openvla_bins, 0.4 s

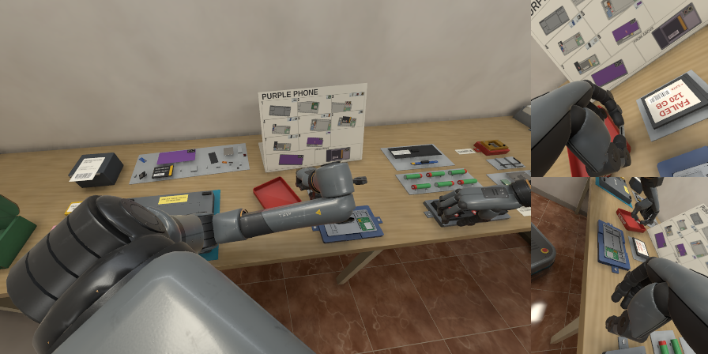R 531 121 565, 1 66 75, -93 -28 25, 21, tips 17 28 124, 25 66 125, 6 66 125, -14 66 121. L 144 51 666, 1 65 76, 28 72 -63, 5, tips 17 -30 107, 25 -58 109, 6 -44 65, -13 -42 58. Base. Head 36 49. Camera 606, 0 -66 -76

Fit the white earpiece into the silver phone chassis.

128 128 128 128 128 128 57 128 128 128 128 128 128 128 128 128 128 128 128 206 152 118 127 115 113 0 128 128 128 128 128 128 128 128 128 128 128 128 128 128 128 128 128
